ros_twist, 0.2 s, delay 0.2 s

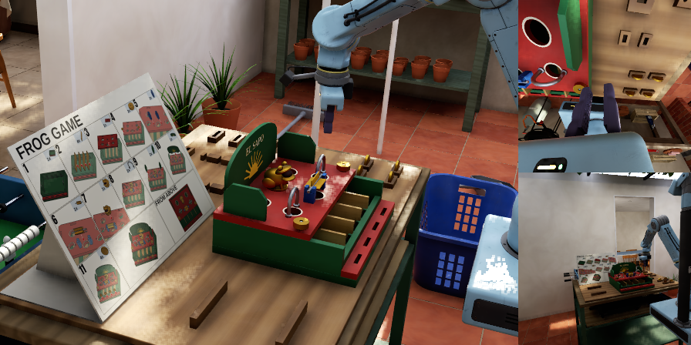R 521 4 170, 0 0 -100, 32 -95 0, 18. Camera 147 1438 730, 31 -85 -42, -93 -36 5

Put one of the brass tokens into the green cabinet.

twist: {linear: {x: -0.054, y: -0.104, z: -0.082}, angular: {x: -0.02, y: 0.03, z: 1.30}}
gripper: {position: 0.018}
